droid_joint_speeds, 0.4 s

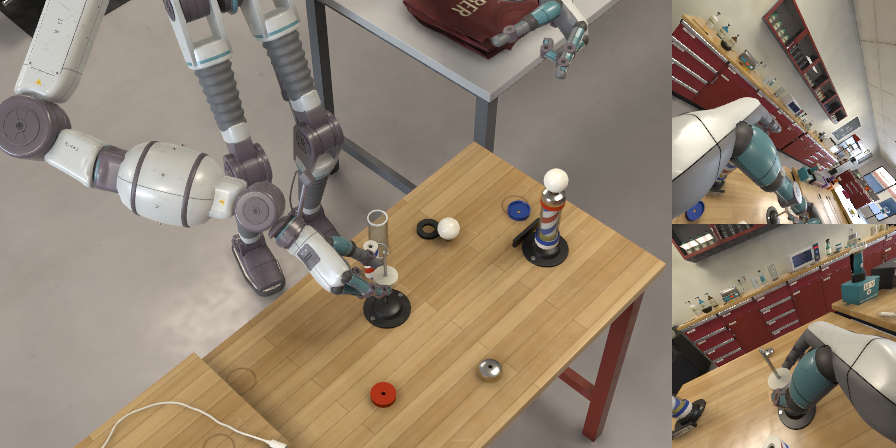R joints 51 49 -57 102 11 -27 110, 736 -124 107, 27 74 -61, 94 -34 1, 22, tips 22 28 153, 22 86 155, 9 55 79. L joints 17 30 15 118 88 -46 39, 634 275 363, 26 -96 -10, -97 -26 -2, 83, tips 21 14 152, 22 -125 154, 8 -54 93. Torso joints 486. Base. Camera 1676 -664 1565, -57 28 -77, 51 86 -6

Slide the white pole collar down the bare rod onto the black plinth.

[-0.16, -0.15, 0.07, -0.26, -0.14, 0.19, -0.04, 0.94, 0.000, 0.000, 0.000, 0.000, 0.000, 0.000, 0.000, 0.000, 0.000, 0.00, 0.00, 0.00, 0.00, 0.00, 0.00, 0.00, 0.30, 0.000, 0.000, 0.000, 0.000, 0.000, 0.000, 0.000, 0.000, 0.000, 0.000, 0.000, 0.000, 0.000]
